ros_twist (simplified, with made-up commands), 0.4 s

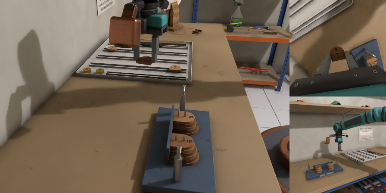R 719 248 943, 0 -1 -100, -97 23 0, 44. Camera 589 957 1213, 16 -86 -48, -98 -18 1

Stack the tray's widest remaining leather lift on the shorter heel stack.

twist: {linear: {x: -0.103, y: 0.136, z: 0.000}, angular: {x: 0.01, y: 0.01, z: -1.36}}
gripper: {position: 0.035}
